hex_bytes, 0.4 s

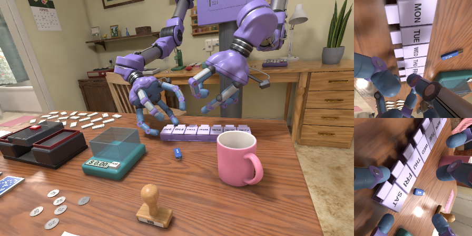R -55 234 564, 53 59 -60, -31 -52 -79, 100, tips 0 -60 179, 60 0 179, 0 60 179, -60 0 178. L 68 203 546, -54 84 -2, 41 25 -88, 15, tips 0 0 179, 35 0 132, 0 -34 132, -34 0 132. Camera 299, -4 38 92, 99 11 0

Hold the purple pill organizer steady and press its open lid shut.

7968C86E98E6584674AD08008B68057588008018007578018A8800801800800800800800800EBF800800800800800800800800800800800800
